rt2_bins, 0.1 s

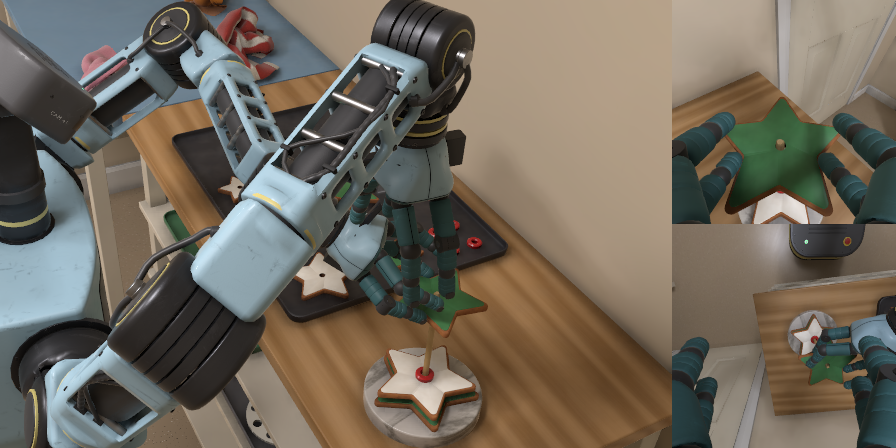R 398 -259 370, 0 0 -100, 0 100 0, 112, tips 19 -66 131, 19 66 131, -19 66 131, -19 -66 131. L 495 -164 211, 73 -47 -49, -54 -84 0, 75, tips 19 45 131, 19 -46 131, -19 -43 132, -19 37 131. Base. Camera 73 -852 912, 31 73 -61, 93 -37 4

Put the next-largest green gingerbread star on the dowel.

0 128 128 128 128 128 128 0 128 128 128 128 128 128 128 128 128 128 128 128 129 128 114 130 131 128 84 128 128 128 128 128 128 128 128 128 128 128 128 128 128 128
